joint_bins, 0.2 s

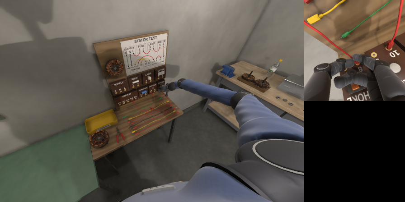R joints 49 52 -64 79 -27 -22 20, 998 -452 124, 70 12 -71, 21 91 36, 0, tips 0 -11 167, 15 4 173, -15 -25 119. Torso joints 934. Base. Head -20 45. Camera 133 -37 931, 66 -23 -72, -34 -94 0

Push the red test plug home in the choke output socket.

128 128 128 128 128 128 128 0 128 106 136 128 146 137 128 128 128 128 128 128 128 128 128
